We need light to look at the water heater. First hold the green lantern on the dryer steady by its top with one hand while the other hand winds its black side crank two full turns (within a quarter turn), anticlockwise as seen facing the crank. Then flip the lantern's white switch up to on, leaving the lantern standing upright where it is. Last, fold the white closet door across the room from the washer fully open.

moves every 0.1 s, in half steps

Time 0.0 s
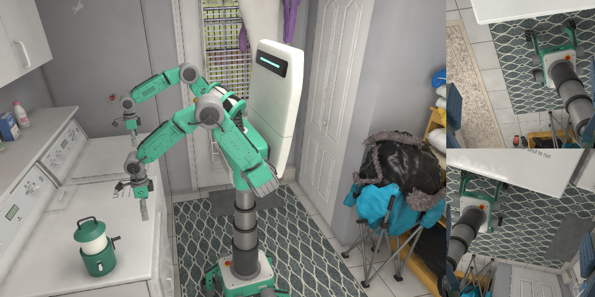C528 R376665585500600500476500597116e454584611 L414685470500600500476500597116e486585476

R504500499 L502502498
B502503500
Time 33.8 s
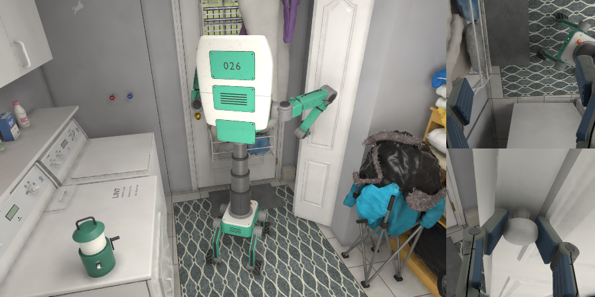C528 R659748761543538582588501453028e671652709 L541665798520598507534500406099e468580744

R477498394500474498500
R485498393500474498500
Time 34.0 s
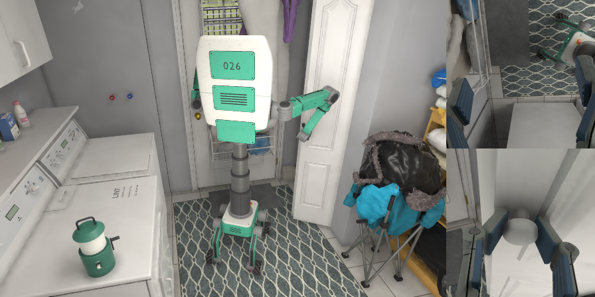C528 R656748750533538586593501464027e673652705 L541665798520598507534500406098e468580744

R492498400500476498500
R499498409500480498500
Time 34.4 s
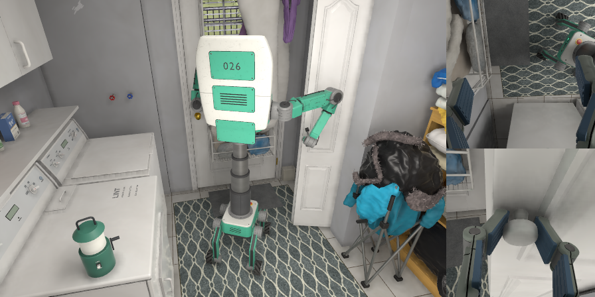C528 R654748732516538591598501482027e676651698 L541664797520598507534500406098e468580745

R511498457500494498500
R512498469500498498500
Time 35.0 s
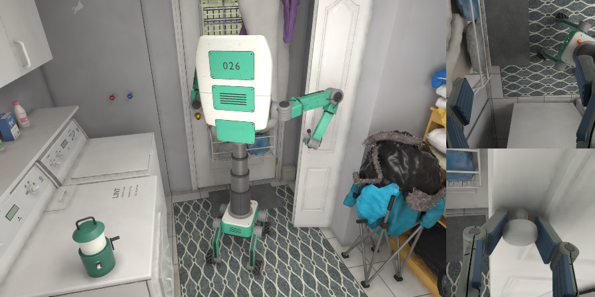C528 R654748728511538592599501487027e677651696 L541665799520598507534500406099e468580745

hold
hold
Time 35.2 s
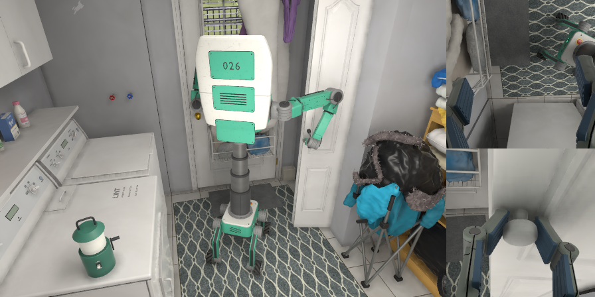C528 R654748728511538592599501487027e677651696 L541665798520598507534500406098e468580745

R501502494500500500500
hold
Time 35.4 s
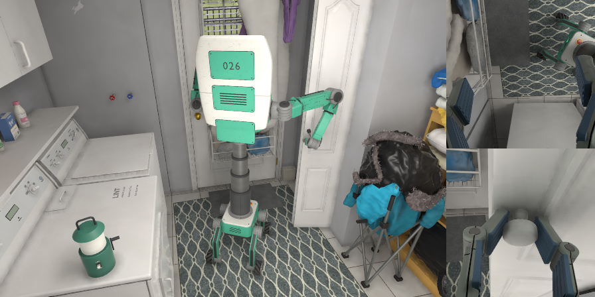C528 R654748728511538592599501487027e677651696 L541664798520598507534500406099e468580745

hold
hold
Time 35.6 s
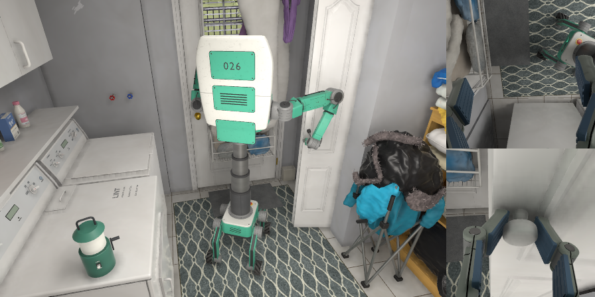C528 R654748728511538592599501487027e677651696 L541664797520598507534500406099e468580745

R498502500
hold
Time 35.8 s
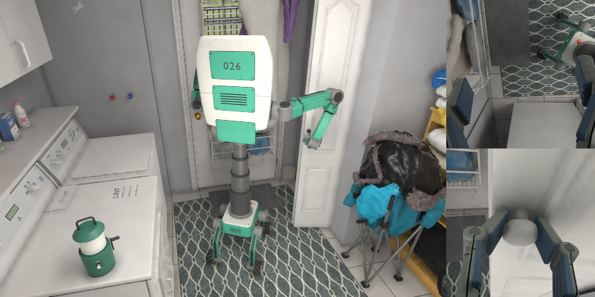C528 R654748728511538592599501487027e677651696 L541664797520598507534500406099e468580745

hold
hold
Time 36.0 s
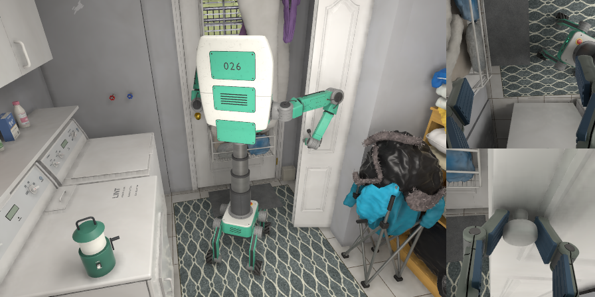C528 R654748728511538592599501487027e676651697 L541664797520598507534500406099e468580745

R496500500
hold
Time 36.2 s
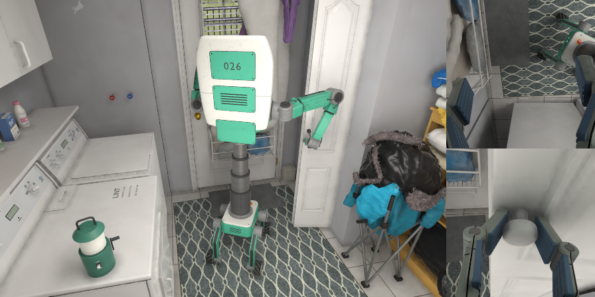C528 R654748728511538592599501487027e676651697 L541664797520598507534500406099e468580745

hold
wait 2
R496500501500500500531
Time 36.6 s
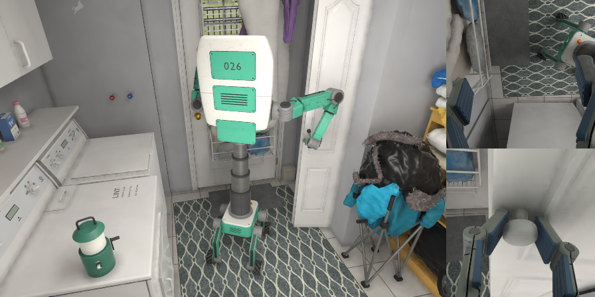C528 R654748728511538592599501487027e676651697 L541664797520598507534500406099e468580745

hold
hold
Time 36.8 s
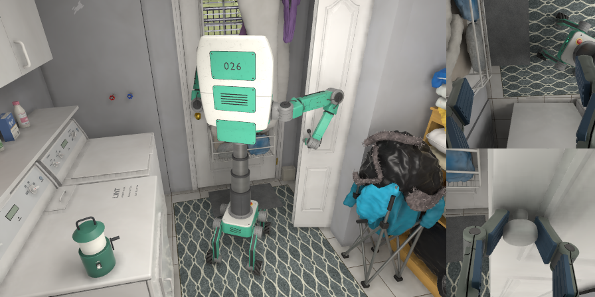C528 R654748728511538592599501487031e676651697 L541664797520598507534500406099e468580745

hold
hold
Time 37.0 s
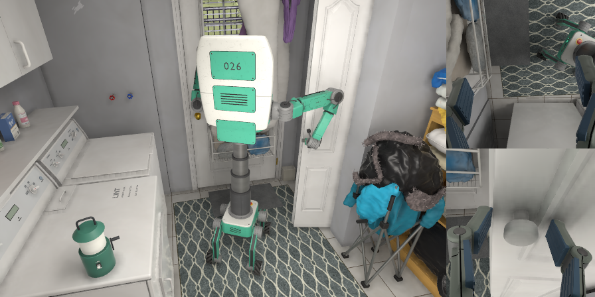C528 R654747728511538592599502487058e676651697 L541664798520598507534500406099e468580745

hold
R502502480500500498503
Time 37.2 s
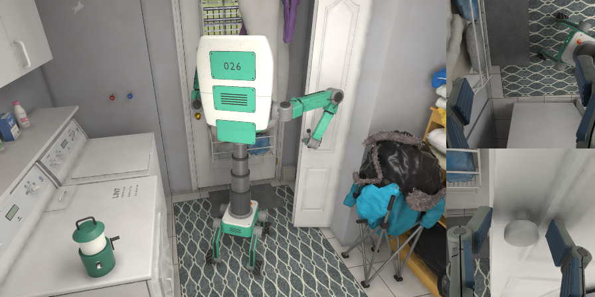C528 R654747728511538592599501487061e676651697 L541664798520598507534500406099e468580745

R513500447
R516500419500502498506
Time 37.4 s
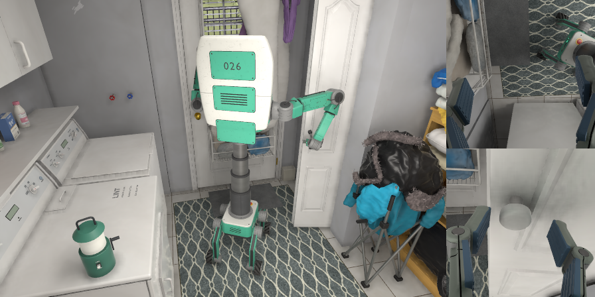C528 R656747721511538592599501487065e677651695 L541665798520598507534500406098e468580745

R513500411
R506502416502500500503
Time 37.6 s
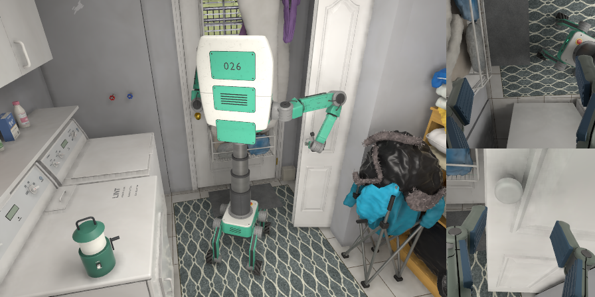C528 R657747712512538592599500487070e679653691 L541664797520598507534500406099e468580745

R502502432
R502502454
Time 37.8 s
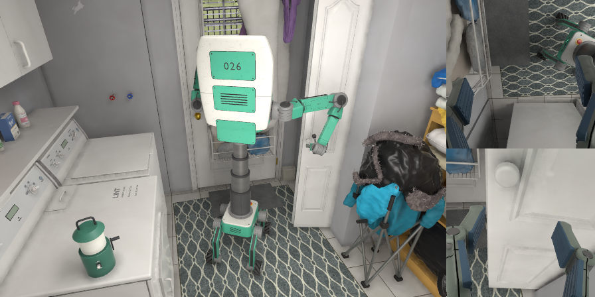C528 R657747705512538592599501487070e680655688 L541664797520598507534500406098e468580745

R499500478
hold
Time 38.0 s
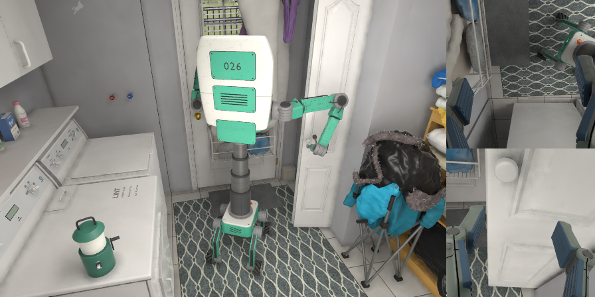C528 R657747704512537592599501487070e680656686 L541664797520598507534500406099e468580745

hold
R498502500
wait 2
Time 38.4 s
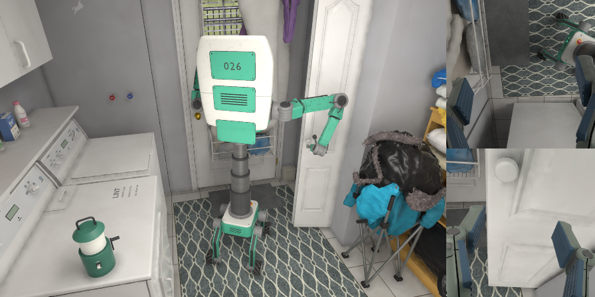C528 R658747704512537592599501487070e680656686 L541664798520598507534500406099e468580745

R500502498
hold
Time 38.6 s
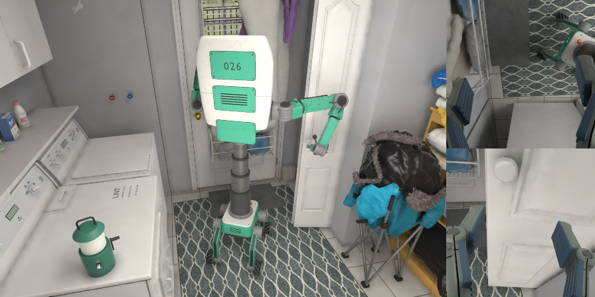C528 R658747704512537592599501487070e680656686 L541664798520598507534500406099e468580745

hold
hold
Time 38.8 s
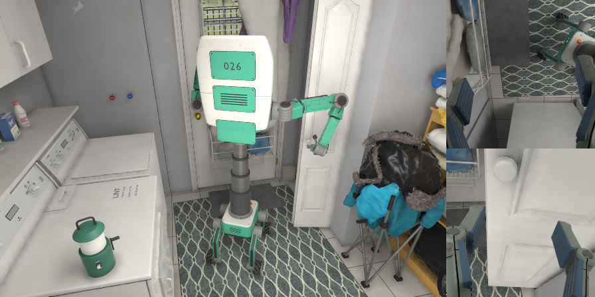C528 R658748704512537592599501487070e680656686 L541664798520598507534500406099e468580745

hold
hold
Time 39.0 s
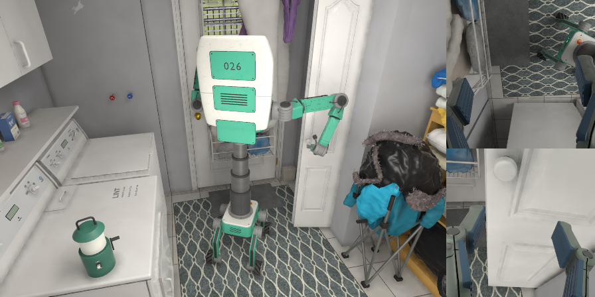C528 R658748704512537592599501487070e680656686 L541664798520598507534500406099e468580745

hold
hold
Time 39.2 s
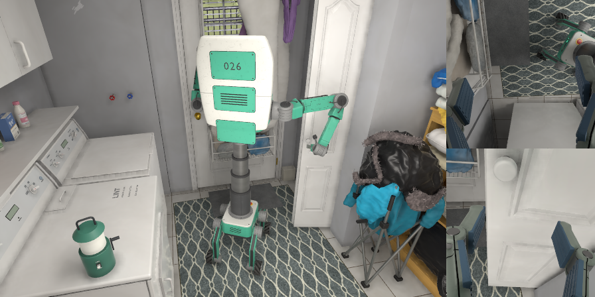C528 R658748704512537592599501487070e680656686 L541664798520598507534500406099e468580745

hold
hold
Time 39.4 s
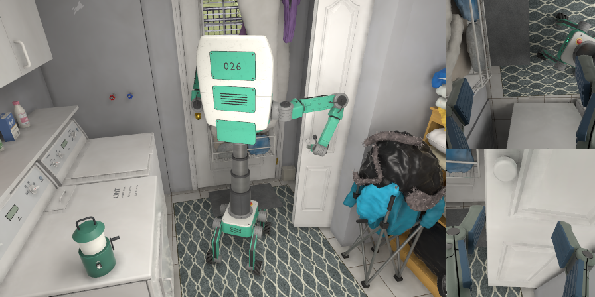C528 R658748704512537592599501487070e680656686 L541664798520598507534500406099e468580745

done
